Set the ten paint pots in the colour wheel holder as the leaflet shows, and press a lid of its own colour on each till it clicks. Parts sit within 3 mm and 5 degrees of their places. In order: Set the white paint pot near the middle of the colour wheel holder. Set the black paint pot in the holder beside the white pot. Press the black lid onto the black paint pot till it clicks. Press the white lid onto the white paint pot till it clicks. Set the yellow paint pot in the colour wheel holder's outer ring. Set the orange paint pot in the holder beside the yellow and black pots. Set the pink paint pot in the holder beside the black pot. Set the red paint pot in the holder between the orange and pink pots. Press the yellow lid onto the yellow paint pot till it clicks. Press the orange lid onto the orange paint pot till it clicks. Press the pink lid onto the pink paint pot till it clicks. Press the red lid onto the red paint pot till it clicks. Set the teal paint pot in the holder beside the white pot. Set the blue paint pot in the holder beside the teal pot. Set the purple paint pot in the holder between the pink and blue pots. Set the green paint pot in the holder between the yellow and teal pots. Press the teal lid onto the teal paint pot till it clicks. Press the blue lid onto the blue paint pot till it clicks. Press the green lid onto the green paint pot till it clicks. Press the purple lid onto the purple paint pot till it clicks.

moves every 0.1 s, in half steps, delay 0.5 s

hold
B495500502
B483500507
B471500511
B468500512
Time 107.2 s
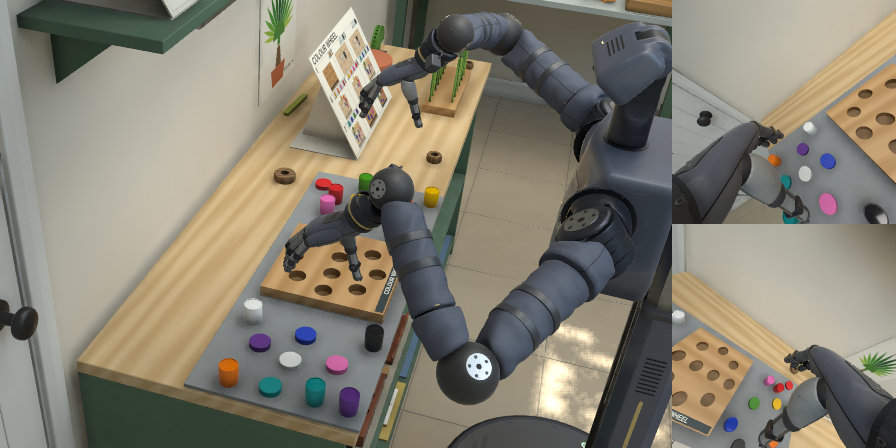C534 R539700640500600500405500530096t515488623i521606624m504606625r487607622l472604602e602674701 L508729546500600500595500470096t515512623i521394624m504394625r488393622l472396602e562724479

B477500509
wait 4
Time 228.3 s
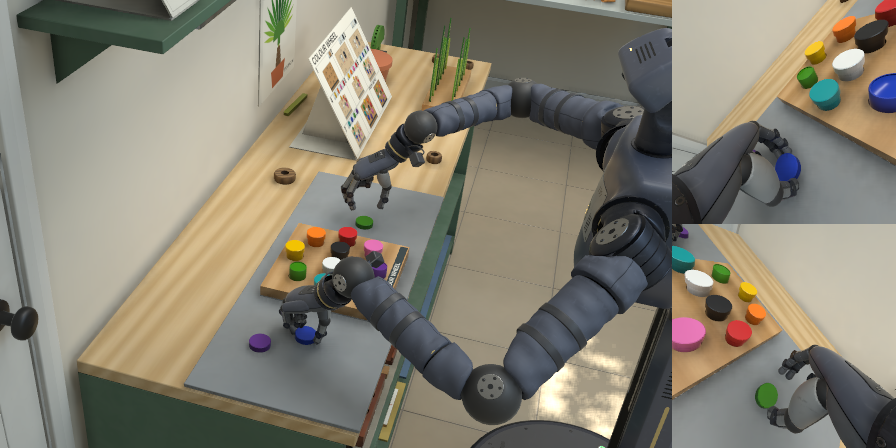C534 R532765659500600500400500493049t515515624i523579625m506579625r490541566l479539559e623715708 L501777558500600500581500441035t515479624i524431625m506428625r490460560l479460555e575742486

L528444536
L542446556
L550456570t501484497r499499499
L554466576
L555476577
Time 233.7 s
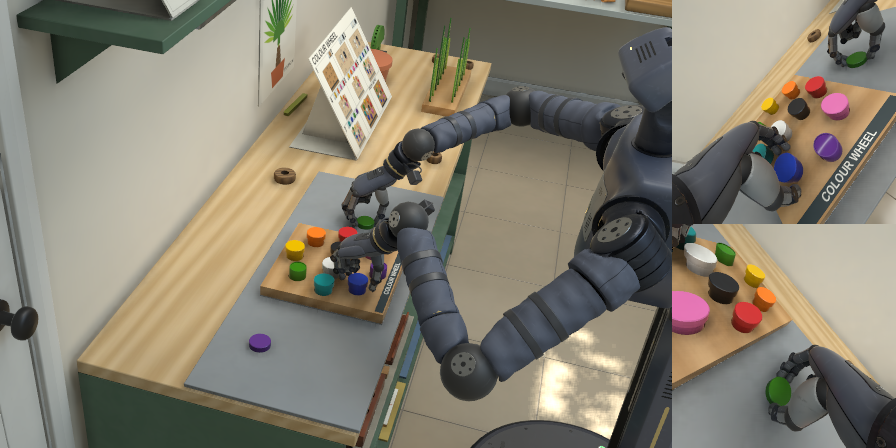C534 R532777660500600500400500494036t515520624i524570625m507571625r490541563l479539557e623720707 L527767590500600500581500441052t515488624i524421626m505420625r490459560l478460554e569746503

R500500500 L501508498498500499500
R500498500
R498488499r500501499l500501499 L500498500
R497474496 L500496500
R491460483 L500486500
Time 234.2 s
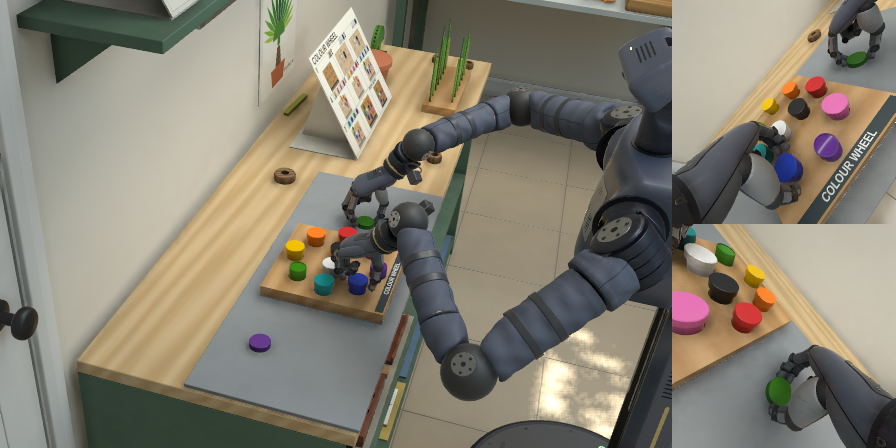C534 R532777660500600500400500494035t515520624i524570626m506570625r491541559l479540553e623720707 L527768590500600500581500441049t515486624i524421626m506421625r490460565l478461558e569746503

R478450465 L500474500
R466448446 L489468491
R459452431 L473468475
R452458422e431484447 L452474459
R451464420e433480444 L435484445
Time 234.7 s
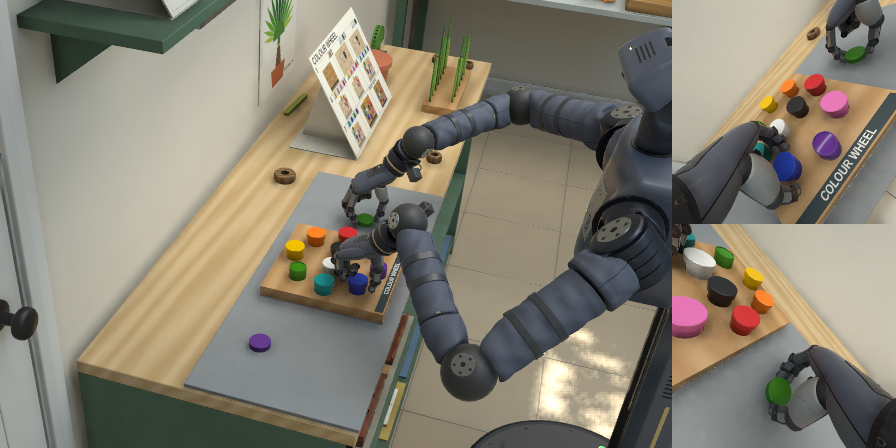C534 R532774659500600500400500494035t515520624i524570626m506570625r490542556l478541551e623719707 L527768590501600499581499441049t515486624i524421626m506421625r490459566l478461559e569746503

R451470420 L426492436
R449474419 L423500434
R447480418 L423504434
R447486418 L423508434
R448492416 L423510434
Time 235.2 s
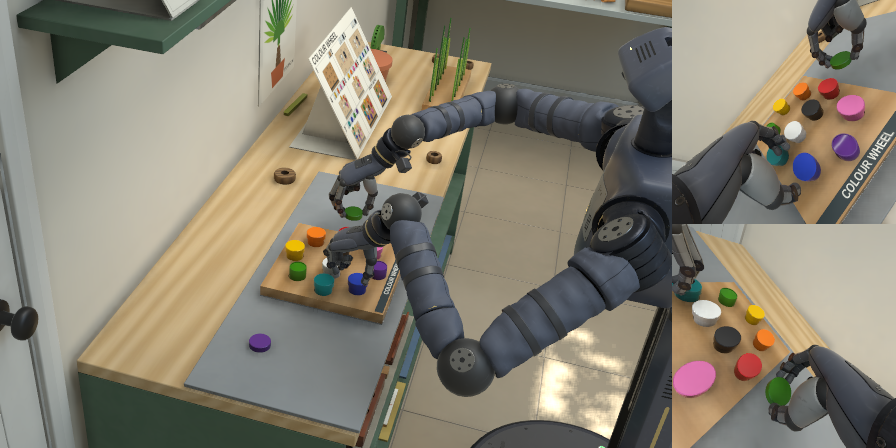C534 R523761644500600500400500493035t515520624i524570626m506570625r490542556l478541551e609715698 L521761585501600499581499441049t515486624i524421626m506421625r490459566l478461559e567742501

R450500417e456490411 L424514435
R453510423e464492413 L429518439
R459520434 L436518446
R469524453 L454518460
R483522472 L470516476
